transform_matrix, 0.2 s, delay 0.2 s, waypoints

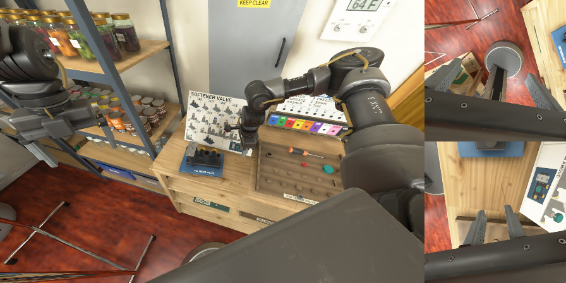R 465 -305 981, 1 0 -100, 96 -28 1, 32. L 437 197 1231, -10 10 -99, 25 -96 -12, 110. Head -20 48. Camera 125 -26 1509, 63 -23 -74, -34 -94 0
right matrix: 0.279 0.960 0.009 0.465 0.960 -0.279 0.001 -0.305 0.003 0.008 -1.000 0.981; gripper: 0.032
left matrix: 0.964 0.247 -0.096 0.437 0.257 -0.961 0.104 0.197 -0.067 -0.125 -0.990 1.231; gripper: 0.110
head: -0.349 0.838

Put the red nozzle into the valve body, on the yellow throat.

right matrix: 0.157 0.988 0.006 0.431 0.988 -0.157 0.000 -0.399 0.001 0.006 -1.000 0.961
left matrix: 0.964 0.247 -0.095 0.436 0.257 -0.961 0.105 0.196 -0.066 -0.126 -0.990 1.232
